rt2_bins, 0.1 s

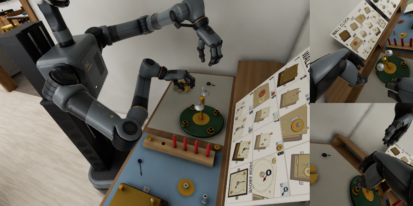R 557 -15 121, 43 -6 -90, 89 -11 43, 30, tips 17 23 124, 26 70 124, 6 69 124, -13 40 67. L 642 -44 270, 0 -1 -100, -60 80 -1, 29, tips 17 -24 124, 26 -69 124, 6 -70 124, -13 -40 67. Base. Camera 475 -691 629, -11 74 -66, 99 2 -14

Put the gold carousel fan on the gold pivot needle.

0 127 143 127 128 138 138 178 128 128 128 128 128 128 128 128 128 128 128 128 134 145 130 127 129 131 178 128 128 128 128 128 128 128 128 128 128 128 128 128 128 128
